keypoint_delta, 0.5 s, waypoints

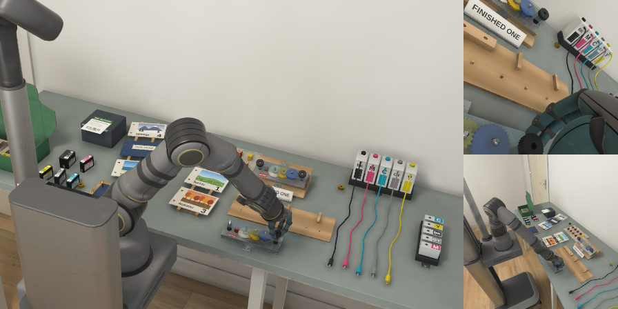R 207 1113 1248, -1 100 0, 74 1 67, 16, tips 11 24 104, 21 52 106, 6 52 105. Base. Camera 1166, 4 56 83, 100 -7 0

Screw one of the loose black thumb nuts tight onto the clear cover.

R499500500509500533495499467t504518494i498489496m499493496 B500500500
